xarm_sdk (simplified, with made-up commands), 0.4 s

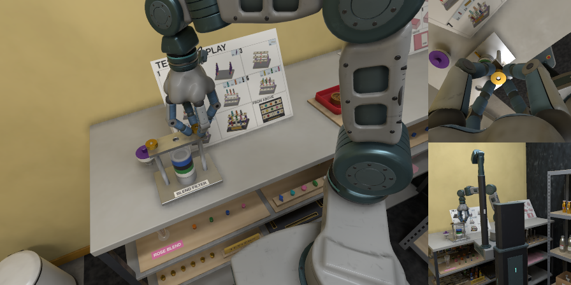R 420 198 184, 0 0 -100, -97 -26 0, 26, tips 0 -23 158, 21 0 158, 0 21 158, -24 0 158. Base. Camera -35 208 553, 72 -7 -69, -20 -97 -11
arm.set_servo_cartesian([419.9, 197.7, 183.6, 179.8, -0.1, -75.0])
arm.set_gripper_position(135)
arm.move_thumb(0.0, -23.4, 158.1)
arm.move_index(20.8, 0.0, 157.8)
arm.move_middle(0.0, 21.2, 157.6)
arm.move_ring(-24.4, 0.0, 157.8)
base.move(0.0, 0.0, 0.0)

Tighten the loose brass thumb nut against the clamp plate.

arm.set_servo_cartesian([419.8, 198.0, 182.7, 179.8, -0.1, -119.5])
arm.set_gripper_position(40)
arm.move_thumb(0.0, -14.8, 153.8)
arm.move_index(8.8, 0.0, 151.9)
arm.move_middle(0.0, 9.2, 151.7)
arm.move_ring(-9.6, 0.0, 151.5)
